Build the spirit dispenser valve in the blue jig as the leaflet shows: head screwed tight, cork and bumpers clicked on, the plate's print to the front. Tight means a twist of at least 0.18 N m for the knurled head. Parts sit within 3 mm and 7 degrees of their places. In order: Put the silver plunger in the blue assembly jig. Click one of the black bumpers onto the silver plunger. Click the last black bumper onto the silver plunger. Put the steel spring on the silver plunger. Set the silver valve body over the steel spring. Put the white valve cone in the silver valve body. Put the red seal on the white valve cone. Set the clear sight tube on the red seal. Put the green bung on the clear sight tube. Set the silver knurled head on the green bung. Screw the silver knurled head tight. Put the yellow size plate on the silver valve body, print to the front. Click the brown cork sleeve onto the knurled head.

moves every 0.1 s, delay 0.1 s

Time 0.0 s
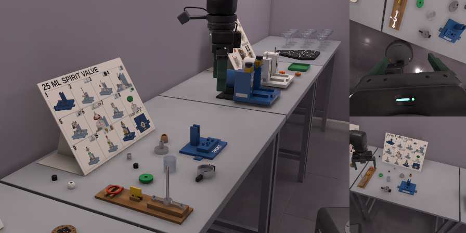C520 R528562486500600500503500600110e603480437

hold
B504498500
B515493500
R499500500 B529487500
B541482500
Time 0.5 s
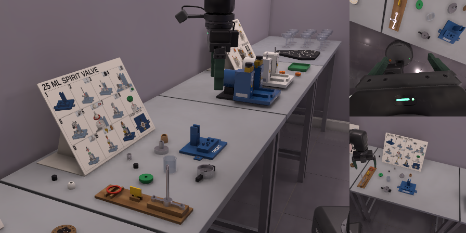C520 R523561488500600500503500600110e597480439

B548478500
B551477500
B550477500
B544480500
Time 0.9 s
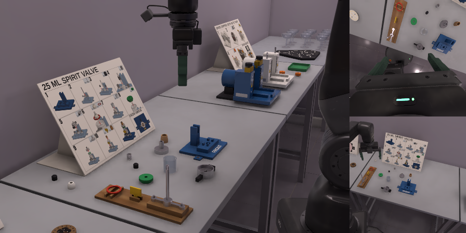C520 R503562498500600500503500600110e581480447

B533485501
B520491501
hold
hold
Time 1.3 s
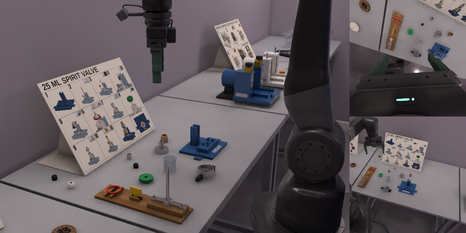C520 R491562504500600500503500600110e567480454

hold
hold
hold
R500500500
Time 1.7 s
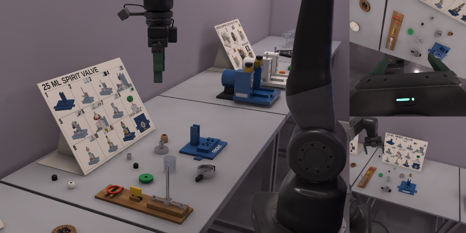C520 R491562503500600500503500600110e566480454

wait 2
R501505494500495500500
R503512488500489500500
R504516483500485500500
R504518481500483500460
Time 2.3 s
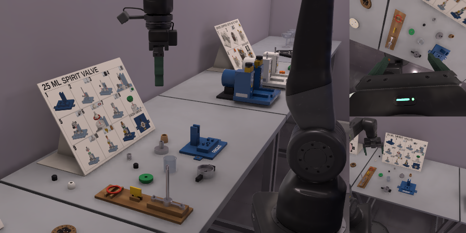C520 R492564501500600500495500600110e567480454

R504519480500482500460
R503519480500482500460
R503519481500482500500
R504519481500482500460
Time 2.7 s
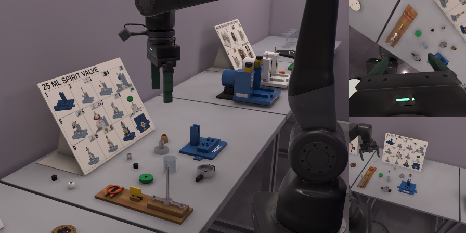C520 R493574492501600500466500594091e569479452

R504519481500482501460
R504519481499482501463
R503519481499482500500
R503519480500483500500
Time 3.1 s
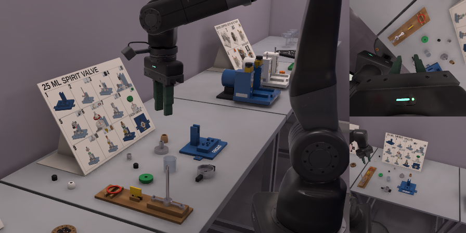C520 R495582484500600500442500581029e569479451

R504519480500483500500
R504519481500482500500
R503520483500482500500
R503520484500483500500
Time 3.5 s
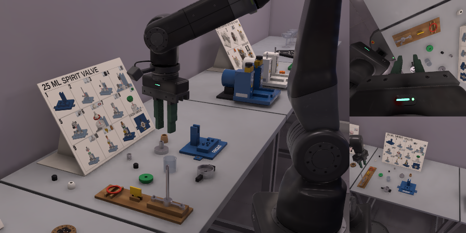C520 R496590476500600500424500566029e568479451

R503520487500487500500
R502520490499490500500
R501520494
R501518496
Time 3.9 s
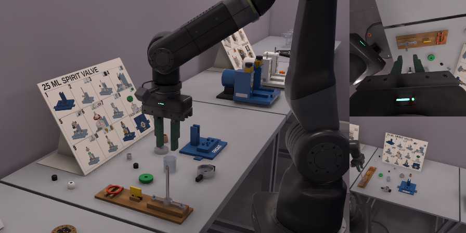C520 R497598471501600500413500548029e564480450

R501513498500500501500
R501508499
R500504500
R500502500
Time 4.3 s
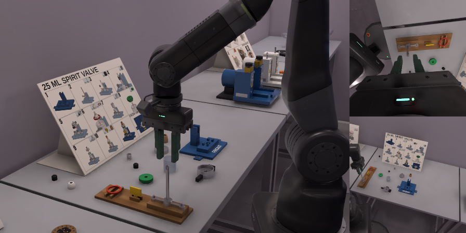C520 R497605470500600500412500547029e559481450

hold
hold
hold
R500508500
R500517500500499500500
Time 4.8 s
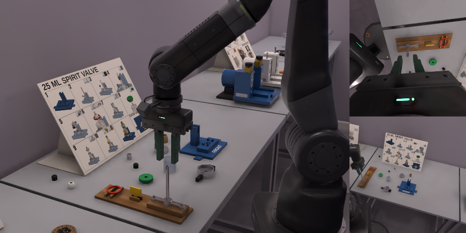C520 R497605470500600500412500547029e559481450

R500523500
R501525500
R501522500
R501517500
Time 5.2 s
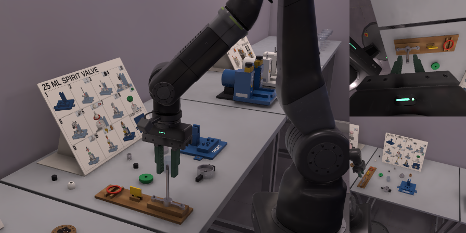C520 R497617470500600500411500547029e548483451

R500510500
R500505500
R501502499
hold
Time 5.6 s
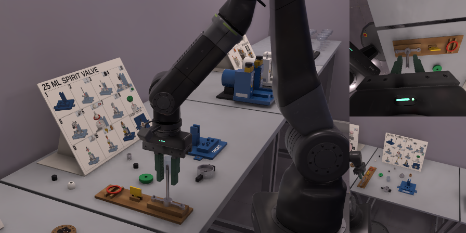C520 R497620470500600500412500547029e545484451

R500500500
R500500500500500500471
hold
hold
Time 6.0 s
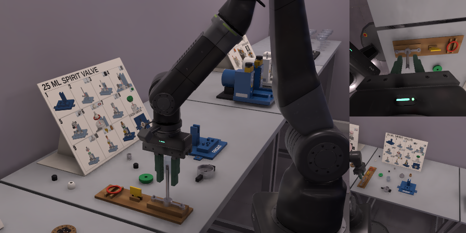C520 R497620470500600500411500547029e545484451

hold
hold
hold
hold
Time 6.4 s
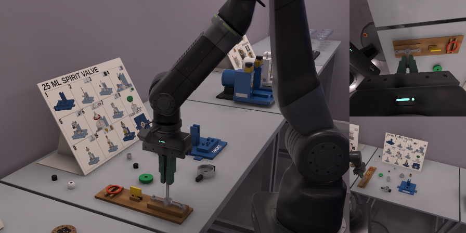C520 R497620470500600500411500547007e545484451

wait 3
R501499500
hold
R501499500
hold
hold
R501489500
R502479502500501500500
R506476514500506500500
R510480528500513500500
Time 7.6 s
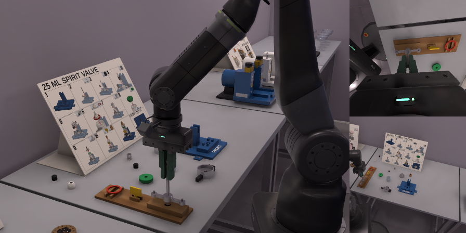C520 R497615470500600500412500547007e549483451

R514487540500519500500
R516494548501523500500
R517497552501524499500
R518497552501524499500
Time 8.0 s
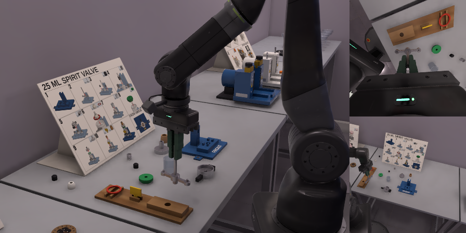C520 R502609486499600499427500568007e556481455

R518498551501524500500
R518498552501525500500
R518497552501525500500
R517497552501524500500
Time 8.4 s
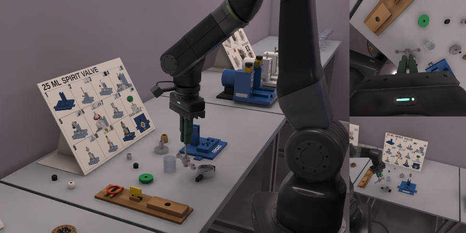C520 R510608508499600500456500590007e555482463

R517497552501524499500
R518498552500525499500
R518497551500525500500
R518497551501524500500
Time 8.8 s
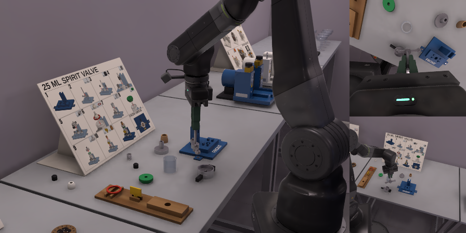C520 R517607530500600500491500600007e553485473

R518497551501524500500
R517498550501524500500
R515500545501523500500
R513504536500520499500
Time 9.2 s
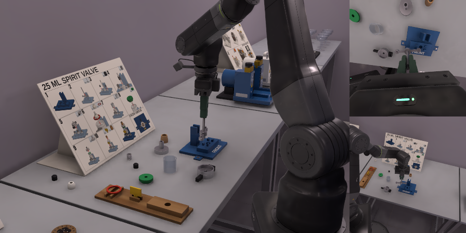C520 R525606552499600500527500596007e552488486

R508510523500512500500
R504514512501505500500
R502513505
R501509501
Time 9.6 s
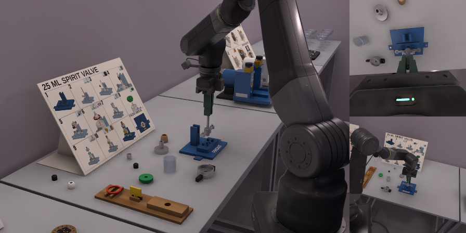C520 R529610564499600500545500589007e551493495

R500505499
hold
hold
hold
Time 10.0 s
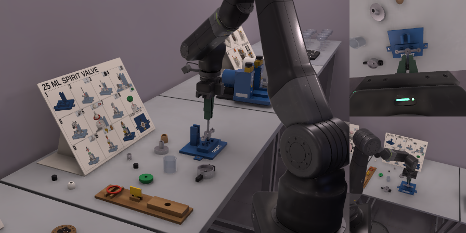C520 R529613564499600501545500589007e550494497

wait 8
R501500496
R502502494
R501504496
R500505498
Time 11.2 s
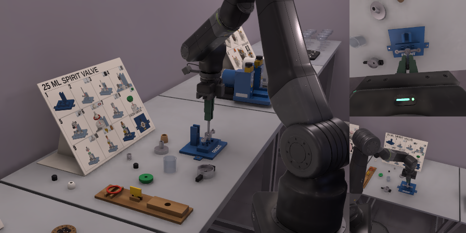C520 R530614563499600501545500589007e550494496

R500506499
R501507499500499500500
R501507499
R500506499500500500500
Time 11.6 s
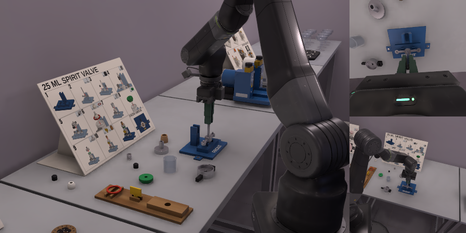C520 R530617563500600501545500589007e549495498

R500506499
R500505499
hold
hold
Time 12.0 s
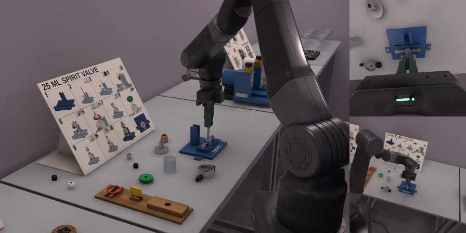C520 R529619563500600501545500589007e548496499

R501500499500500500514
R501500499500500500511
hold
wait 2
R500499499
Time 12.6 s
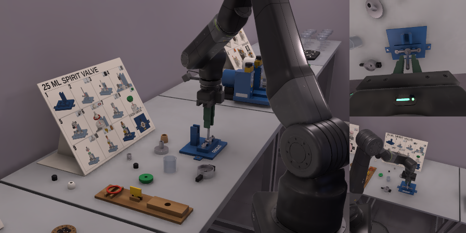C520 R530620563500600500545500589018e548496499

hold
hold
R500496499
R500491499
R500476499
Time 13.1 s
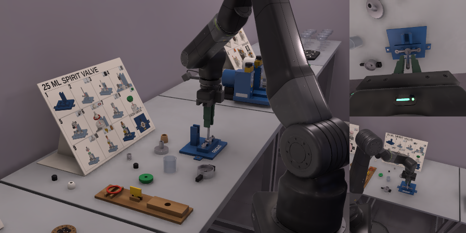C520 R529618563500600500545500589018e549495498

R498462498
R489457493
R479463486
R467484480
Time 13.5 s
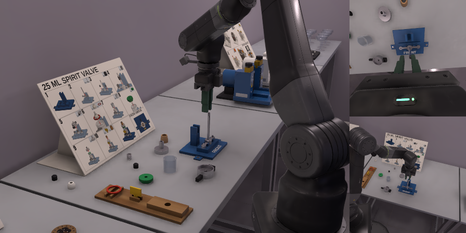C520 R525602560500600501545500589018e552490489

R460505477500500500519
R457518475
R457520475
R458521475
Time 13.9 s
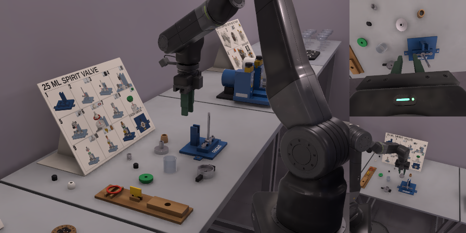C520 R507607550500600501545499589037e543491486

R458521475499501500500
R458521475
R458521475
R459520475
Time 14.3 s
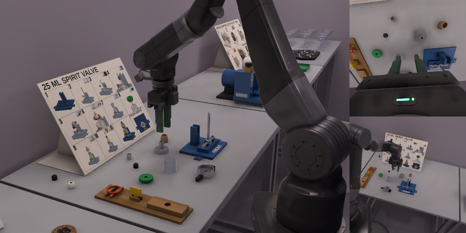C520 R488616540501600500546500589037e531496486

R460520476
R466522480
R475524484
R485522490
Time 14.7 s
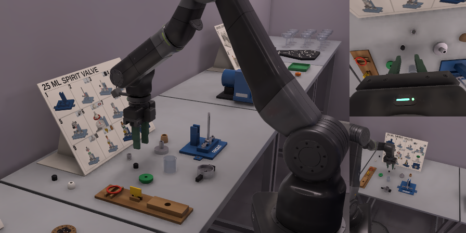C520 R474625532501600500546500589037e522501484

R494519495
R499513498
R500508499
R501504499
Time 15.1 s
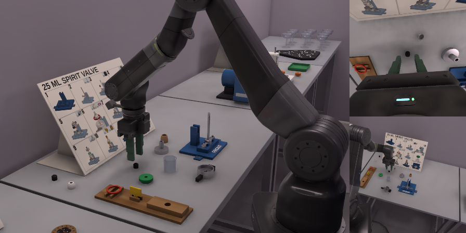C520 R471633531500600500546500589037e516506486

R501502499
hold
hold
hold
R501506499
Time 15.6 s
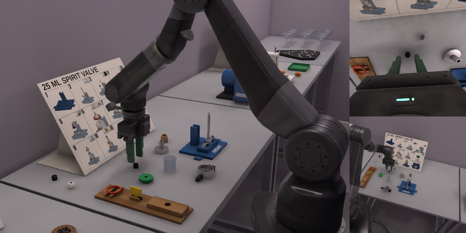C520 R471634531500600500546500589037e515507486

R502513499
R502515499
R501511499
R501505499
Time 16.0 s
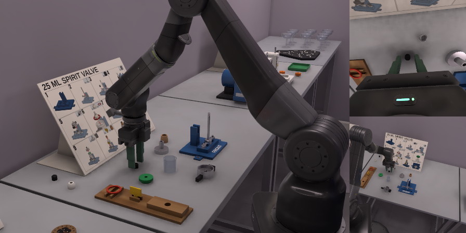C520 R472639530500600500546500589037e513509487

hold
hold
R501499499500500500463
hold
hold
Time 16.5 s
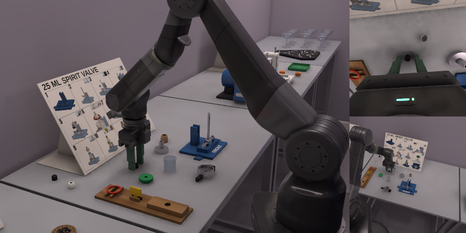C520 R472640530500600500546500589037e513510487

hold
hold
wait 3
R500495499
R502490500500501500500
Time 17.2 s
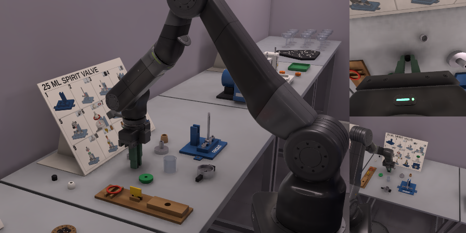C520 R472640530500600500546500589015e513510488

R509481505500505500500
R518473511500509500500
R527472516500513500500
R533474520500516500500
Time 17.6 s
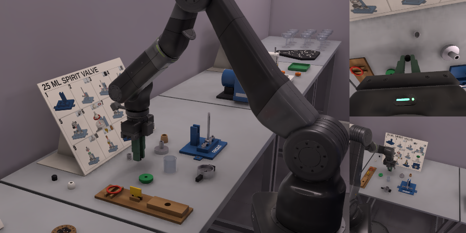C520 R475633533500600500552500586015e518505487

R536476522500518500500
R536476523501519500500
R536476523500518499500
R535476522500518499500
